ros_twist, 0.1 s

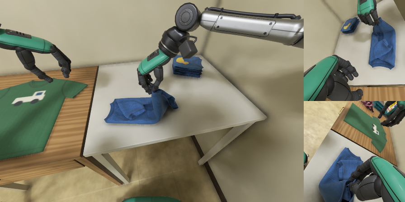R 489 -2 132, -1 -10 -99, 1 99 -10, 0, tips 15 44 122, 22 56 126, 4 52 124, -13 49 122, -28 51 109. L 488 298 191, 0 0 -100, -62 78 0, 29, tips 15 -25 124, 21 -69 126, 4 -69 126, -13 -70 121, -28 -71 110. Base. Head 0 34. Camera 186 0 405, 67 0 -74, 0 -100 0

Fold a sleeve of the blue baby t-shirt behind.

right_twist: {linear: {x: -0.002, y: 0.106, z: -0.007}, angular: {x: -0.12, y: -0.01, z: 0.00}}
right_gripper: {position: 0.000}
right_thumb: {thumb_x: 0.000, thumb_y: 0.000, thumb_z: 0.000}
right_index: {index_x: 0.000, index_y: 0.000, index_z: 0.000}
right_middle: {middle_x: 0.000, middle_y: 0.000, middle_z: 0.000}
right_ring: {ring_x: 0.000, ring_y: 0.000, ring_z: 0.000}
right_little: {little_x: 0.000, little_y: 0.000, little_z: 0.000}
left_twist: {linear: {x: 0.000, y: 0.000, z: 0.000}, angular: {x: 0.00, y: 0.00, z: 0.00}}
left_gripper: {position: 0.029}
left_thumb: {thumb_x: 0.000, thumb_y: 0.000, thumb_z: 0.000}
left_index: {index_x: 0.000, index_y: 0.000, index_z: 0.000}
left_middle: {middle_x: 0.000, middle_y: 0.000, middle_z: 0.000}
left_ring: {ring_x: 0.000, ring_y: 0.000, ring_z: 0.000}
left_little: {little_x: 0.000, little_y: 0.000, little_z: 0.000}
cmd_vel: {linear: {x: 0.000, y: 0.000}, angular: {z: 0.00}}
head: {pan: 0.00, tilt: 0.00}
